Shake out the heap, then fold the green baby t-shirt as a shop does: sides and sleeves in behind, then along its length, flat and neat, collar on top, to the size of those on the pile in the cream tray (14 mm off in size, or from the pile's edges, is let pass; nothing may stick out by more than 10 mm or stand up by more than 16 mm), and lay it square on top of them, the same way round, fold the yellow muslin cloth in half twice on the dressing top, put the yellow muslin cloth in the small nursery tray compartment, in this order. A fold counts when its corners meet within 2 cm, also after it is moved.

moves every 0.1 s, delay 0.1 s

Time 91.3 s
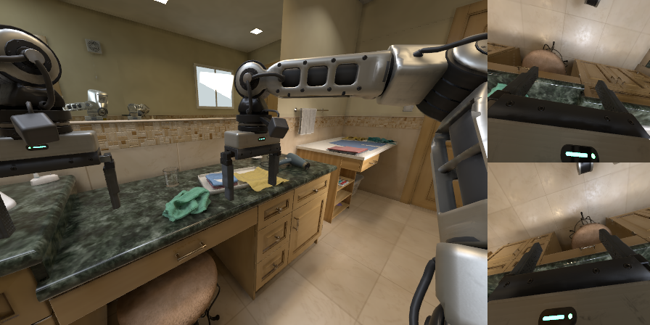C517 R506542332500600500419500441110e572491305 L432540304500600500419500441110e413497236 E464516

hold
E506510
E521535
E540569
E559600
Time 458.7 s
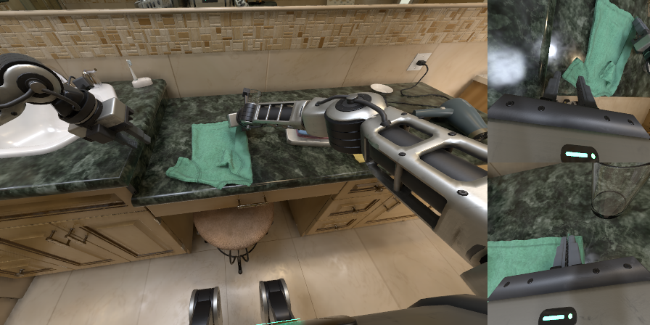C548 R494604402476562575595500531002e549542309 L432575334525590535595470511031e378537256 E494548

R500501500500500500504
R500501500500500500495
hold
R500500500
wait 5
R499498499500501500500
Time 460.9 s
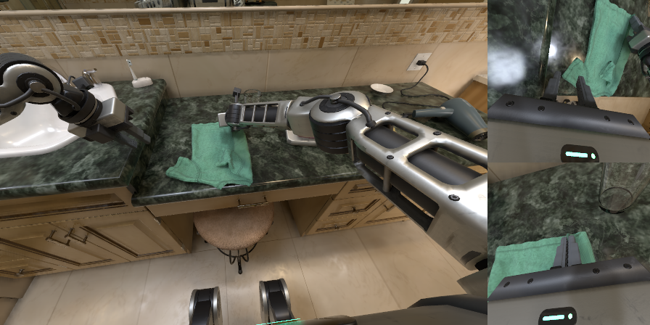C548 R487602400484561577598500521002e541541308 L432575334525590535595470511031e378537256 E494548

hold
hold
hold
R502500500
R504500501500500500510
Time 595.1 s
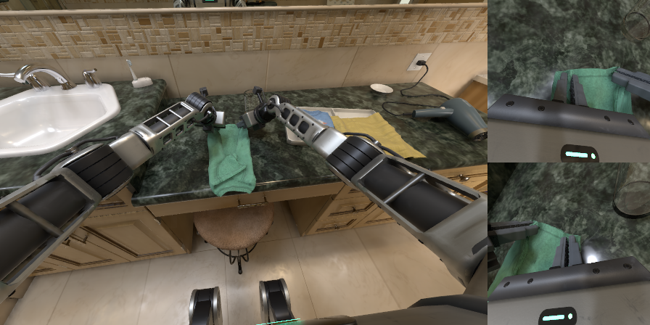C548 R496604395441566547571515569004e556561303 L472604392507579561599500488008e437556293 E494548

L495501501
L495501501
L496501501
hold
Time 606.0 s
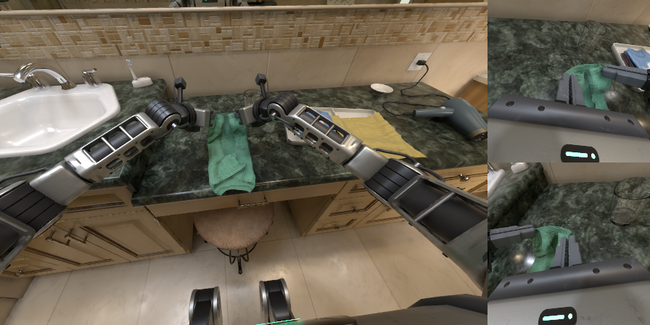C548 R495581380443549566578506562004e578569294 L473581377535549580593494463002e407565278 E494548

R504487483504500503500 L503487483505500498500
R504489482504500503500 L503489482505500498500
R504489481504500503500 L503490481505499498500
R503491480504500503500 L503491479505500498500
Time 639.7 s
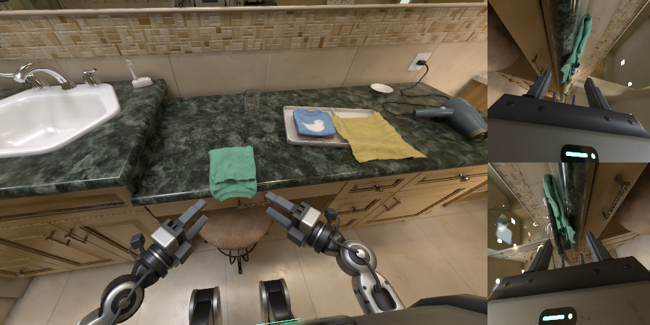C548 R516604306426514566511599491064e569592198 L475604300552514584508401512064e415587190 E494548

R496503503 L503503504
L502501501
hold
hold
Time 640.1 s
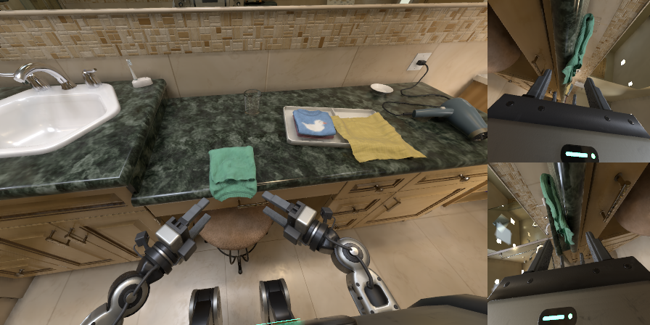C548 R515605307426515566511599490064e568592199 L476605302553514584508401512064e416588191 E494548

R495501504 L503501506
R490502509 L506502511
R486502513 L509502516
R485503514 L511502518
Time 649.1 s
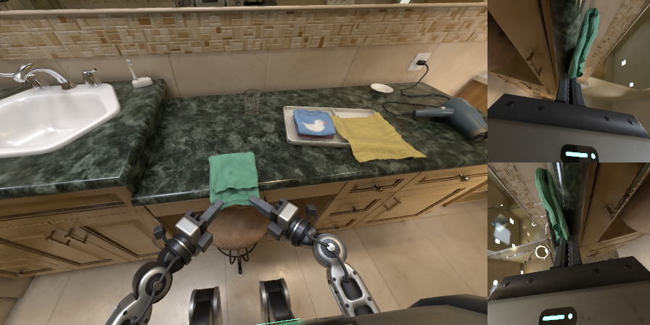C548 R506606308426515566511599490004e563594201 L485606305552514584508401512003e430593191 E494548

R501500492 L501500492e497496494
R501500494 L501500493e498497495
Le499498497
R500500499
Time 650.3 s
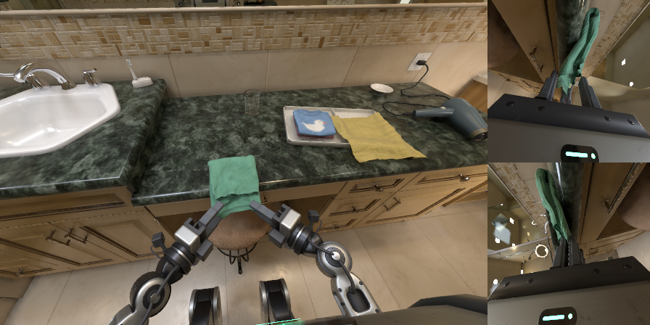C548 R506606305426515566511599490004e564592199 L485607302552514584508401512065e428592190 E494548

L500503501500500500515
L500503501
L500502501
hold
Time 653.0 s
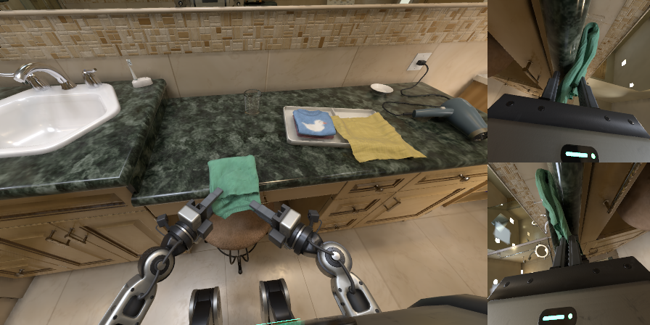C548 R506606305426515566511599490004e564592199 L484607314552514584508401512033e431597200 E494548

L500497500500500500490
L500498500500500500490
L500498500500500500490
L500499500500500500493
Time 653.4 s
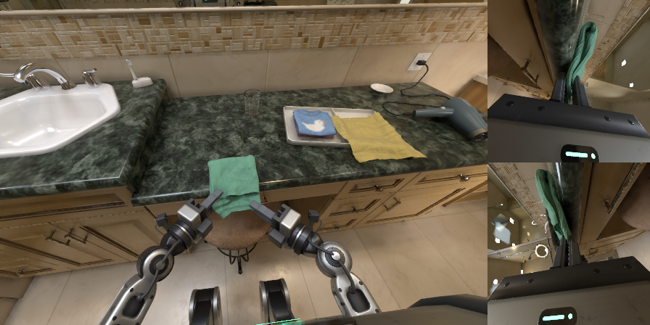C548 R506606305426515566511599490004e564593199 L484606314552514584508401512013e432597199 E494548

L500500500500500500493
hold
hold
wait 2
R500500500500500500514
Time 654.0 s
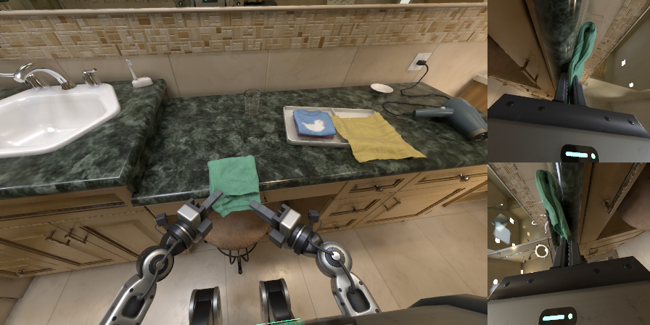C548 R506606305426515566511599490004e564592199 L484606314552514584508401512007e432597199 E494548

R500501500
R500502500500500500534
R500503500
R500504501500500500525
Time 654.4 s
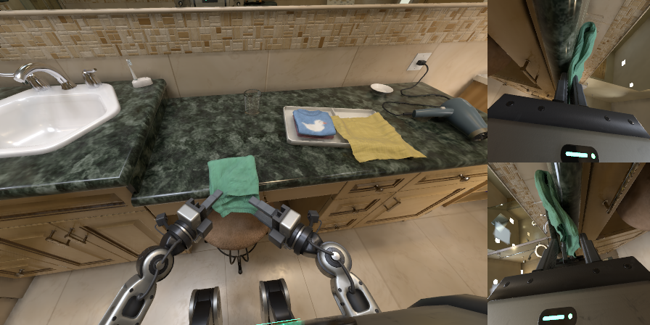C548 R506606305426515566511599490043e564593199 L484606314552514584508401512007e432597199 E494548

R500504501
R500504501500500500516
R500503500 L500500500
R500502500
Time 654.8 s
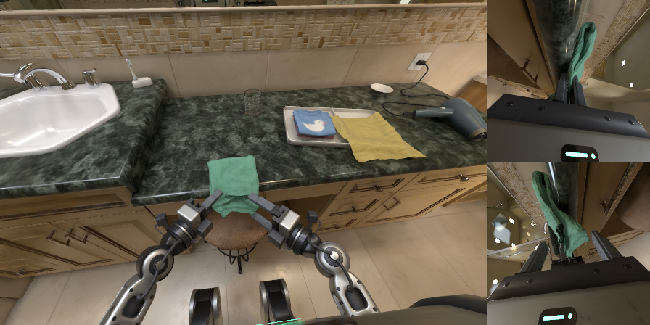C548 R506608305426514566511599491084e564593199 L484606314552514584508401512007e432597199 E494548

R500502500
hold
hold
hold
R500501502500500500503
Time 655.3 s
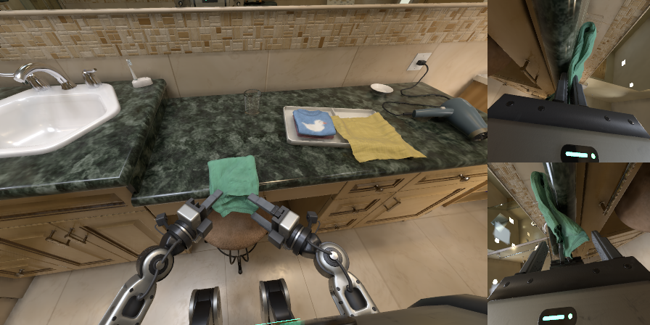C548 R506609305426514566511599491084e564593199 L484606314552514584508401512007e432597199 E494548

R500501503500500500504
R500502504
R500502505
R500501507
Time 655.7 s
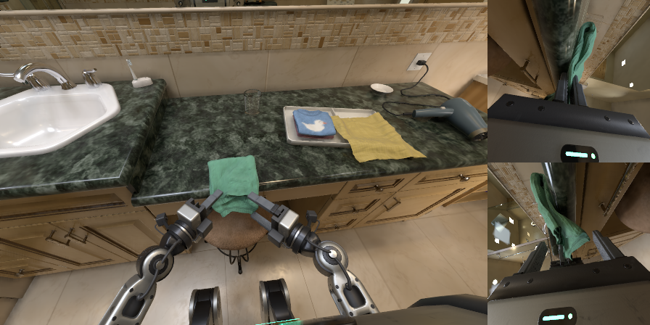C548 R506609307426515566511599491088e564594201 L484606314552514584508401512007e432597199 E494548

R499500509
R498500512
R498499514
R498500513
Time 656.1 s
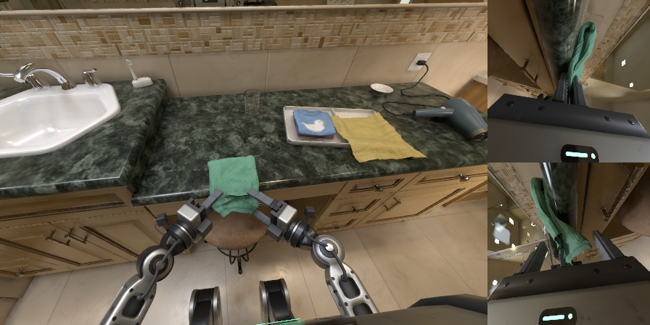C548 R505609311426514566511599491088e563596206 L484606314552514584508401512007e432597199 E494548

R499500512
R499500510
R499500507500500500490
R499499503
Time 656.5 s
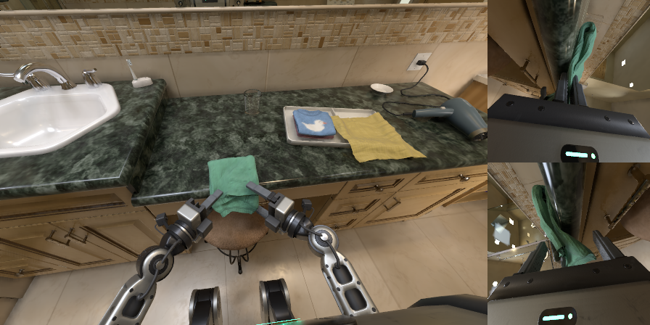C548 R505609316426514566511599491088e562598210 L484606314552514584508401512007e432597199 E494548

R500498500500500500476
R500497499
R501496500500500500490
R500495500500500500478
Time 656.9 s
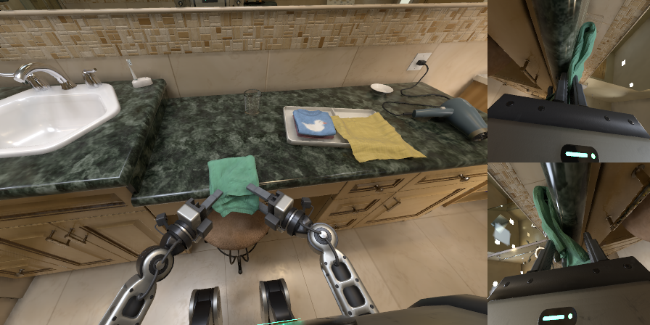C548 R505608316426514566511599491046e562598210 L484606314552514584508401512007e432597199 E494548

R500495500500500500490
R500496500500500500490
R500497500500500500490
R500498500500500500490
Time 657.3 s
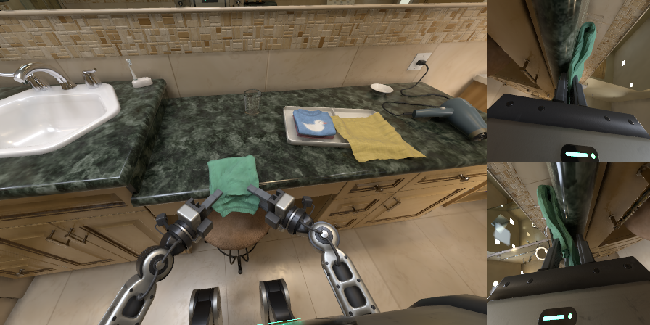C548 R505606316426514566511599491024e562598210 L484606314552514584508401512007e432597199 E494548

R500498500500500500490
R500499500500500500490e496500499
hold
R500500500500500500492
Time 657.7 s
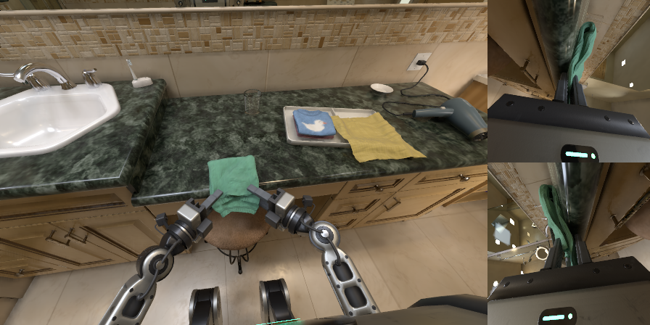C548 R505606316426514566511599491015e561598209 L484606314552514584508401512007e432597199 E494548

R500500500500500500493
hold
hold
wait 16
R500495501495500499500 L501494501495500499500
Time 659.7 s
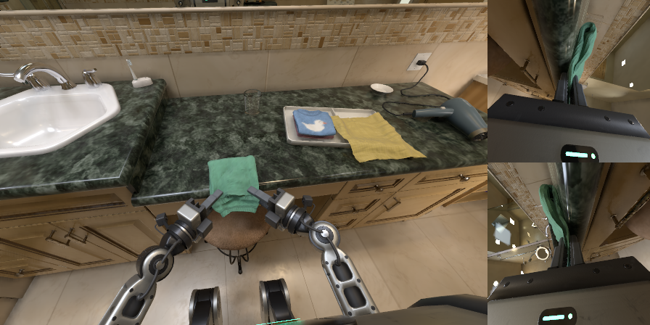C548 R505606316426514566511599491008e561598209 L484606314552514584508401512007e432597199 E494548

R499489502489499498500 L501489502489500498500
R499484503484500498500 L500485503484500498500e539505505
R499482503482500497500 L499483504482500498500e525506516
R500482504481500497500 L498481504481500498500e514508525
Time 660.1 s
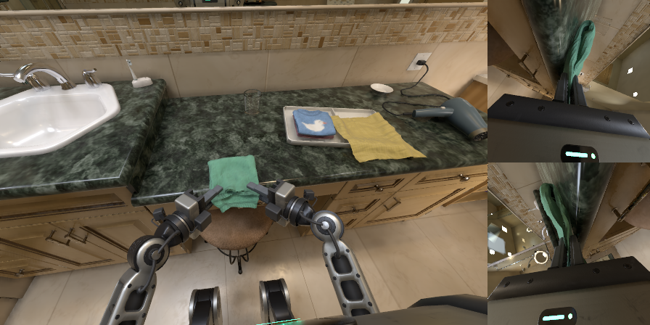C548 R504600317426530561514595471008e556600214 L484600315553529579505405532007e446599201 E494548

R500483505481501497500e494508533 L499482504480500497500e508508533
R500483506481501497500e502508541 L499483505480499497500e503508540
R499483507481501497500e500506547 L499484507481500497500e501507546
R499484509480500497500 L499484509481500497500e493504553
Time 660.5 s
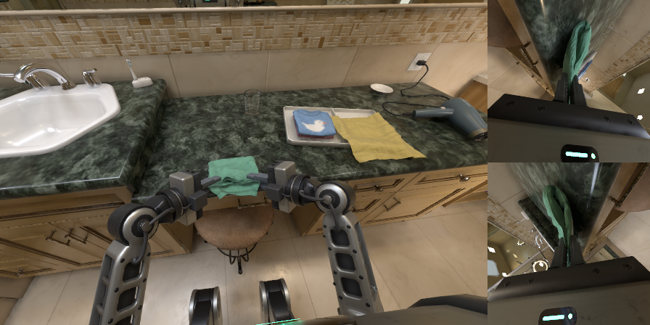C548 R504592319429549551518582446008e554603231 L483592317554548569501418557007e448603218 E494548

R498484510480500497500 L499484510480500497500e490500557
R498486511481500498500e497494554 L499486511481500498500e495496556
R498487511482500498500e505491552 L499488511482501498500e495492552
R498490511483500497500e509488548 L499490511482501497500e489489547
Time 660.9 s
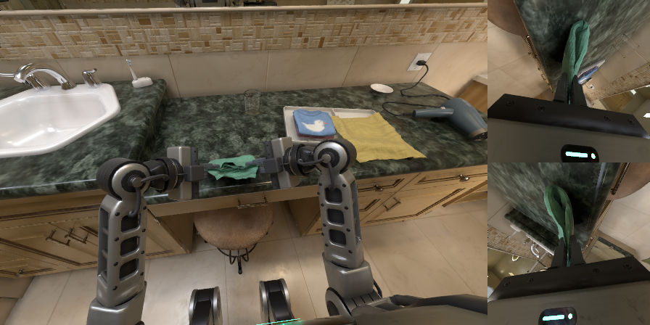C548 R504586324431563535520563425008e553601254 L483586322557563553498437577007e445601241 E494548

R498492511483500498500e509486543 L498492511483500497500e486487542
R498493512483500498500e509484539 L498493512484500498500e486486538
R498494512484500498500e508483537 L498494512484500498500e486484535
R498494512485500498500e508482533 L498494512485500498500e486483531
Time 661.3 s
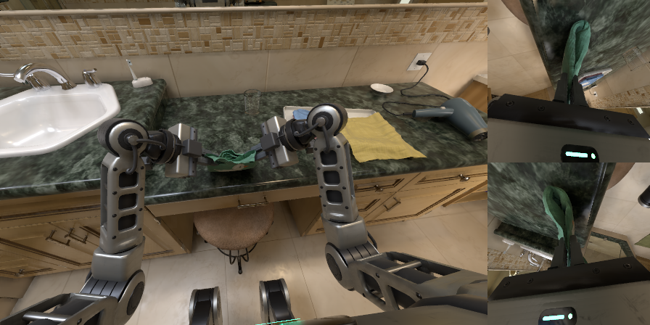C548 R503583329433572518522542412008e557594271 L482583327559572536496457590007e439595258 E494548

R498494511486500498500e507481530 L498494512486500498500e486482528
R498492511488500498500e508481526 L499492511488500498500e487482525
R499491510490500498500e508482523 L499490509490500498500e487483522
R499487508492500499500e508482521 L499487507492500499500e487483520
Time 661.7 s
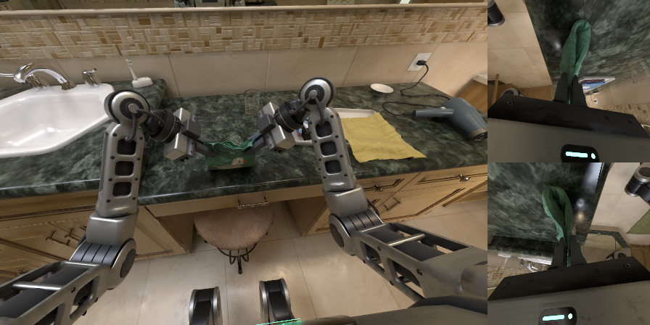C548 R502579334436576504523525406008e560586283 L481579332561576523495475597007e434587269 E494548

R499483507494500499500e508481520 L499484507493500499500e487481519
R499479506495500499500e508479520 L499480507494500499500e488480519
R499477506495500500500e508478520 L499477506495500499500e488479519
R499476505496500500500e508478518 L499476504496500499500e488479517
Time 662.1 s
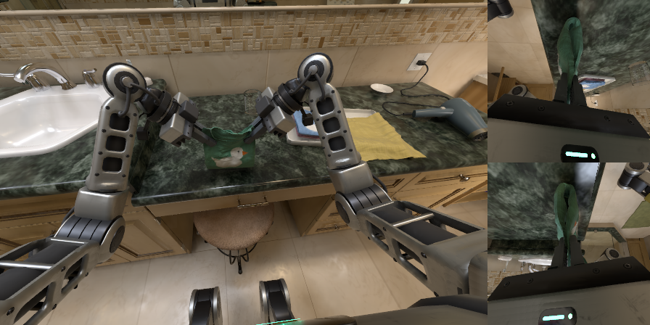C548 R502571337436577498524516404008e564577292 L481571334562577516495484599007e428579277 E494548

R500476503497500500500e508478516 L499476503497500499500e488478515
R500475501498500500500e508478514 L500475502e489478513
R500474501e508478513 L500474501499500500500e489478512
R499474500499500500500e508477513 L500473500499500500500e489477512
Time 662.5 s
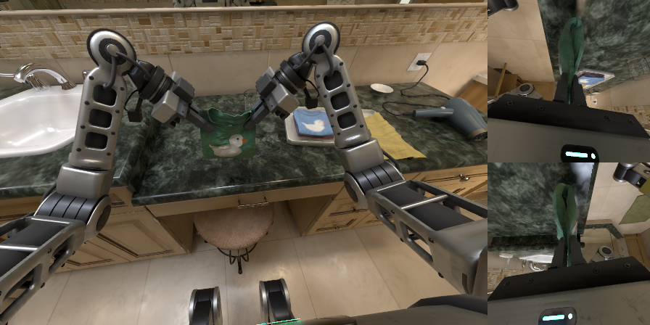C548 R501560337437577495524513404008e567568298 L481560335562577513495487599007e423569283 E494548

R500475500e508477512 L500474500499500500500e489477511
R500477500499500500500e509478510 L500478500e489478508
R500482500e508481507 L500482500499500499500e490481506
R500490500e505489504 L500490499e494489503
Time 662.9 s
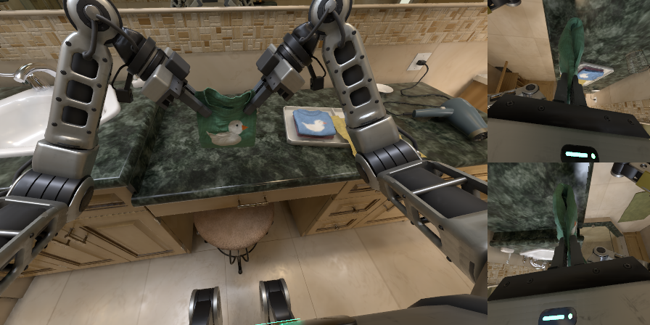C548 R501551337437577494524512404008e571559302 L481551335562577513495488599007e419560287 E494548

L500497500
R500500500
hold
hold
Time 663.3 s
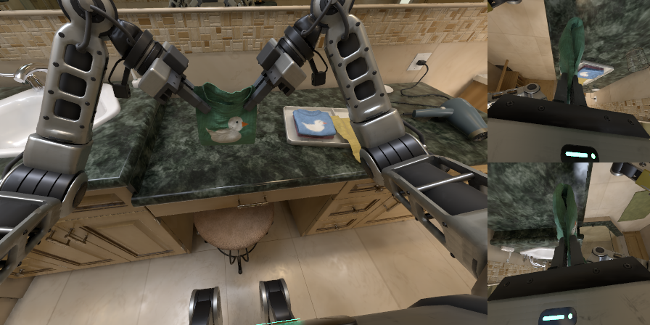C548 R501550337437577494524512404008e571558303 L481550335563577512495488599007e418559287 E494548

hold
hold
hold
hold
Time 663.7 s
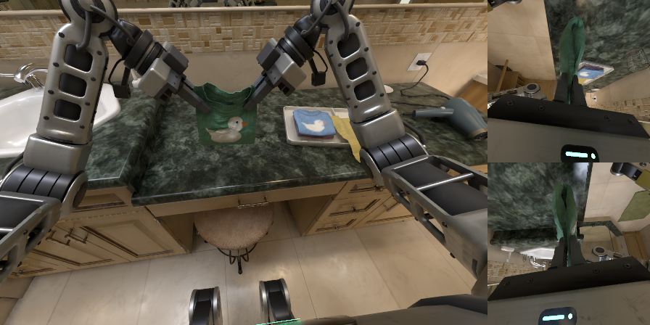C548 R501550337437577494524512404008e571558303 L481550335563577512495488599007e418559287 E494548

hold
hold
hold
hold
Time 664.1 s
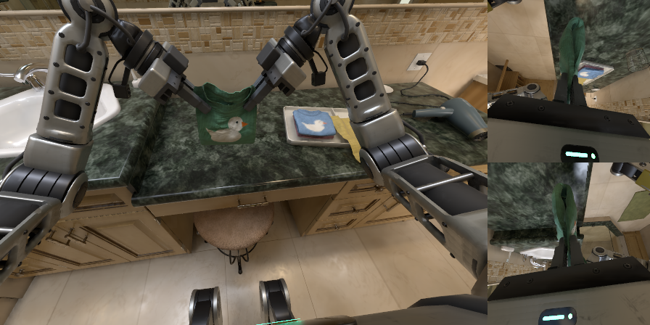C548 R501550337437577494524512404008e571558303 L481550335563577512495488599007e418559287 E494548

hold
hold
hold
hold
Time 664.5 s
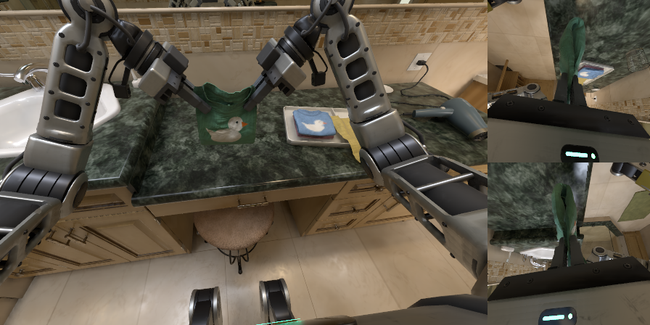C548 R501550337437577494524512404008e571558303 L481550335563577512495488599007e418559287 E494548

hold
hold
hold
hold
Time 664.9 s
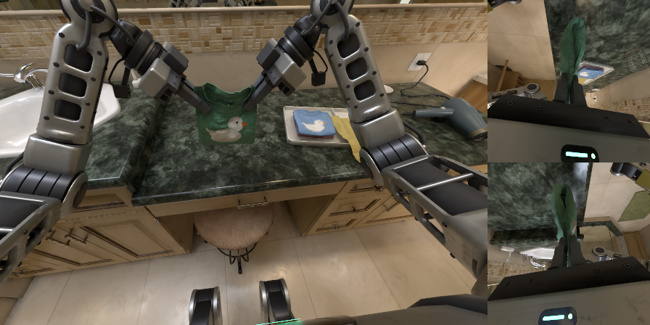C548 R501550337437577494524512404008e571558303 L481550335563577512495488599007e418559287 E494548

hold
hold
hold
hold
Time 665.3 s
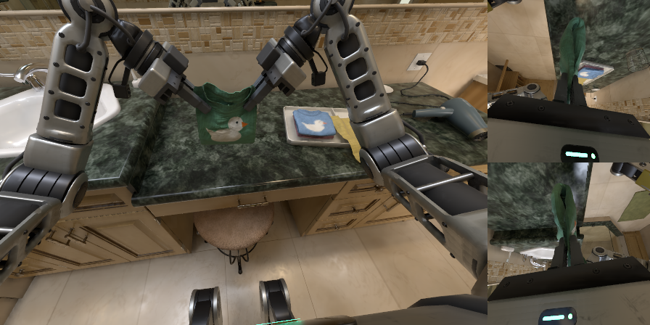C548 R501550337437577494524512404008e571558303 L481550335563577512495488599007e418559287 E494548

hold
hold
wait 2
B500500498
B500500494
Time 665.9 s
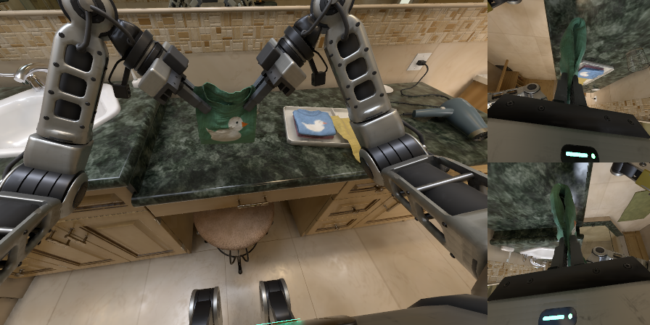C548 R501550337437577494524512404008e571558303 L481550335563577512495488599007e418559287 E494548

B500500487
B500500480
L501500500 B500500473
R501500500 B500500467
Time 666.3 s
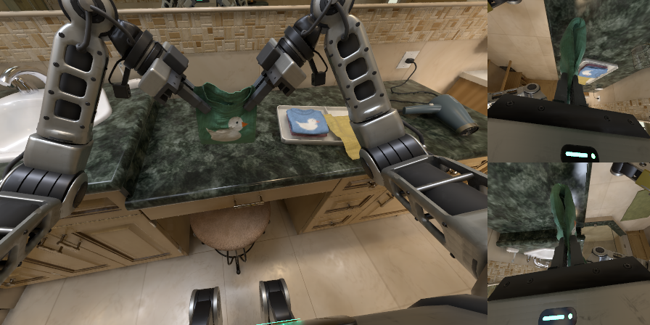C548 R501550337437577494524512404008e571558303 L481550335563577512495488599007e418559287 E494548

B500500460
B500500454
B500500448
B500500443
